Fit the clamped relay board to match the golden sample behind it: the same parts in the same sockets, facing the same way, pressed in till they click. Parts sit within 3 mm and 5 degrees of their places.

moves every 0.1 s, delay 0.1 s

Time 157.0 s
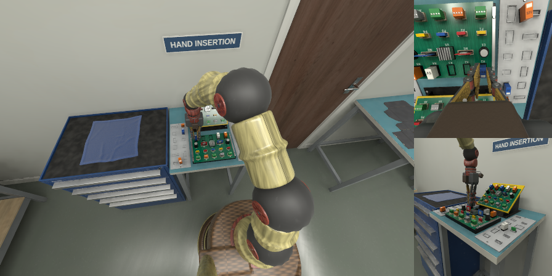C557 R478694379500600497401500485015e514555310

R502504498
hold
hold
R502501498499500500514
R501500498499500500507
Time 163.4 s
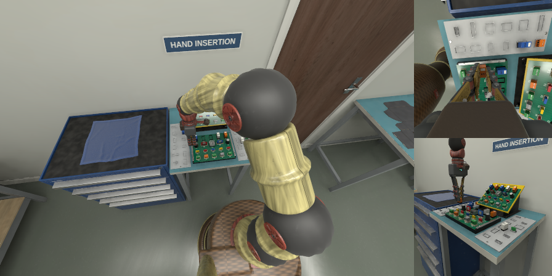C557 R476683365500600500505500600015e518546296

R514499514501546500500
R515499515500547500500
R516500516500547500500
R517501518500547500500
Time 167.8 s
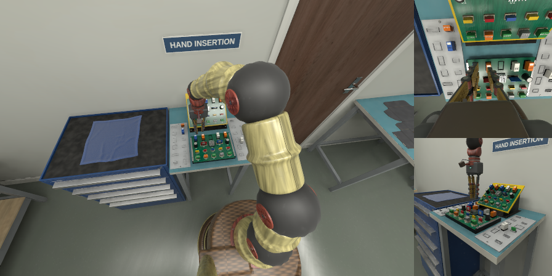C557 R479679385500600500599500515023e515551309

R452504520500500501500
R456508518
R468517513
R481524508
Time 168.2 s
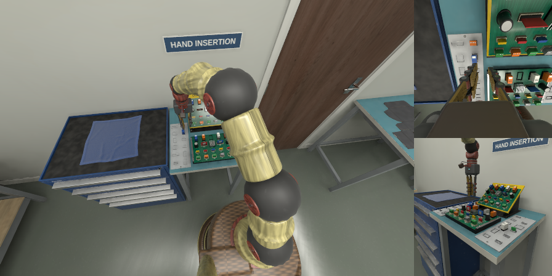C557 R460682393501600499599500515027e506560315

R493524502
R499515500
R501506499
hold
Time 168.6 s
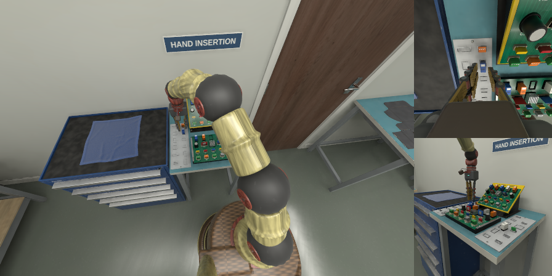C557 R457690394500600499599500515027e504564318

hold
hold
hold
R502498499
hold
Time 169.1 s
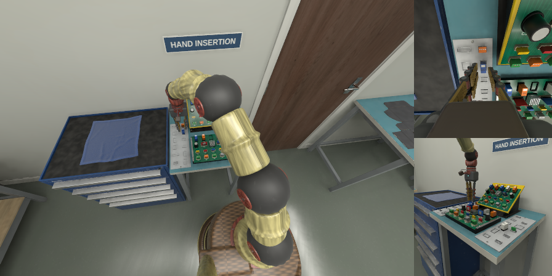C557 R457691394500600499599500515027e504564318

hold
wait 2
R501503499
R501509498
R501514498
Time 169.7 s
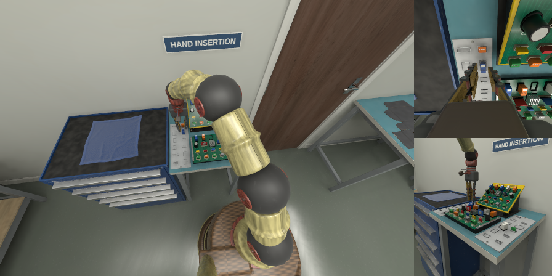C557 R457692394500600499599500515027e503565319

R501514499501499500480
R501511499
R501506498500500500500
hold
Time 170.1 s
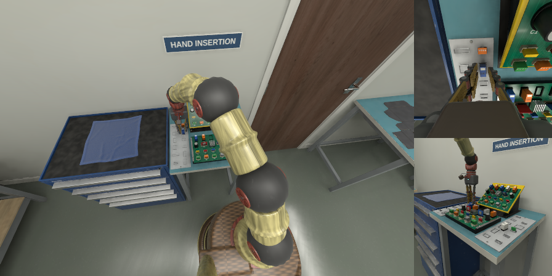C557 R457698394500600500599500516027e502567320

hold
hold
hold
hold
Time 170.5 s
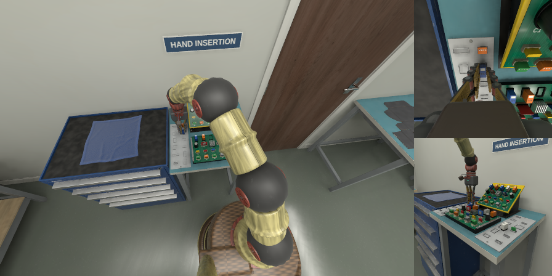C557 R457698394500600500599500515015e502567320

hold
R502490499
R503481499
R509469497
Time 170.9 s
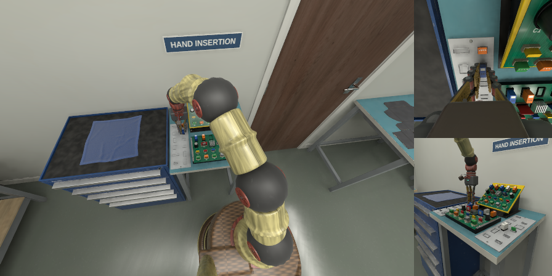C557 R457696394500600500599500515015e503566319

R519466493
R534469489
R548479486
R556489484
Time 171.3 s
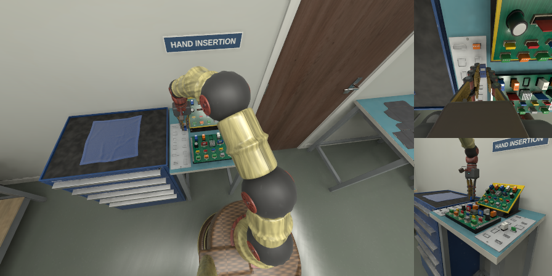C557 R466685391499600500599501515015e512556313

R557495484
R557500483
R555503483
R547508486
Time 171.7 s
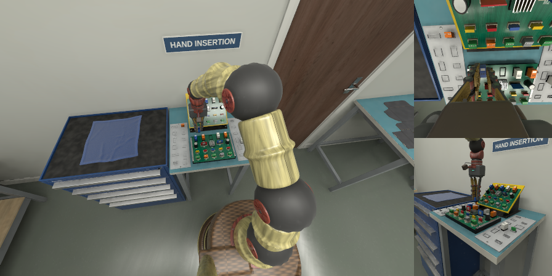C557 R488683386499600500599501515015e522550307

R537513489500500499500
R521515494
R508513497
R501507498
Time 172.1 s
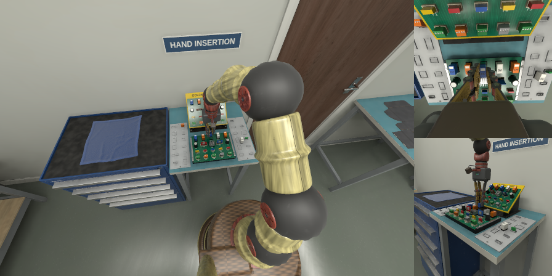C557 R500689383499600500599501515015e525550308

R500502499
hold
hold
hold
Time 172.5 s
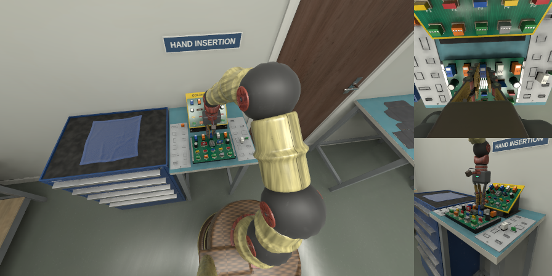C557 R500691382500600500599500515015e525551308

R501498499
hold
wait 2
R501500498
R501503498
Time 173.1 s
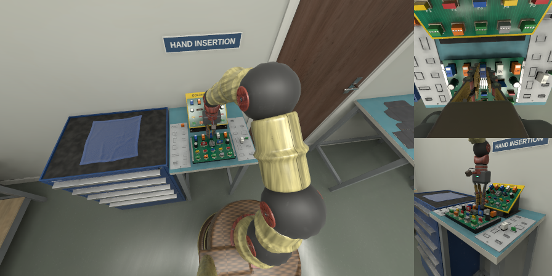C557 R500691382500600500599500515015e525551308

R501506498
R501508499
R501508499
R501507498
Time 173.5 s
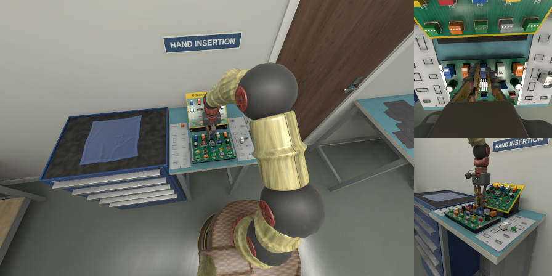C557 R500694382500600500599500515015e525552309

R501504498500500500500
hold
hold
R501502498500500500515
R501500499500500500507
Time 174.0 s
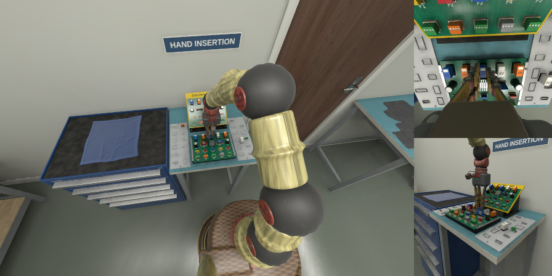C557 R500694383500600500599500515015e524552310

R501499499
hold
hold
hold
hold
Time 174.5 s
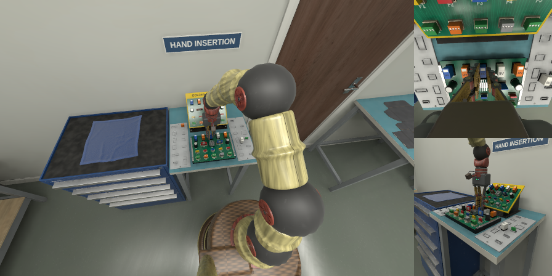C557 R500694383500600500599500515015e525552310

hold
hold
hold
hold
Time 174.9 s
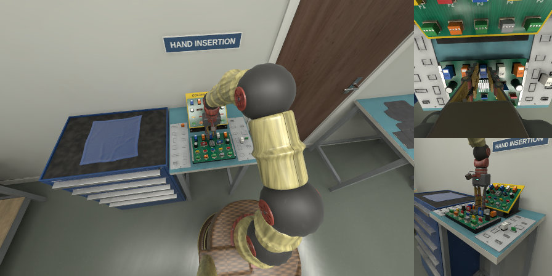C557 R500694382500600500599500515022e525552309

hold
R501498498
hold
hold
hold
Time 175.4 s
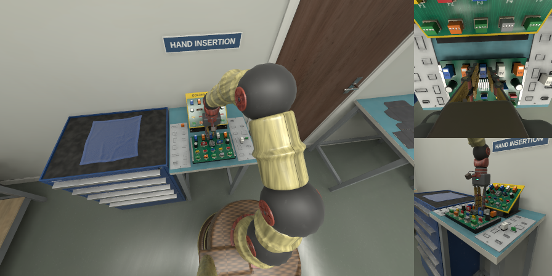C557 R500694382500600500599500515022e525552309

R502491499
R502481499
R502466499
R503455498
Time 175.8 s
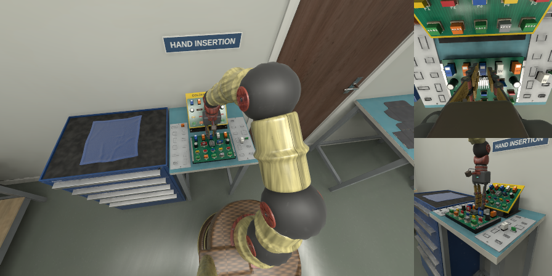C557 R501688382500600500599500515022e526549306

R509446496
R517444492
R529451487
R540462482
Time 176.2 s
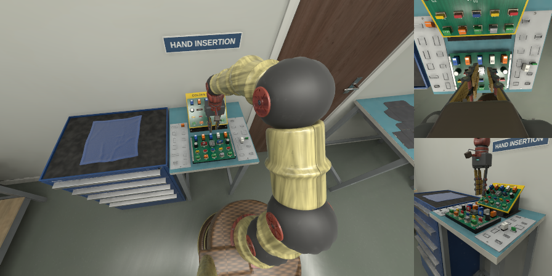C557 R506667380500600500599500515022e532541294

R550479478
R554492477
R550504478
R541508482
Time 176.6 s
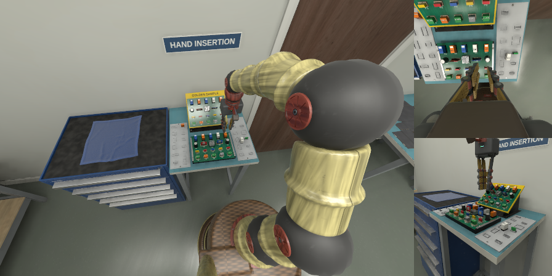C557 R525662372499600500599501515022e539536284

R526512488
R513511494
R504508497
hold
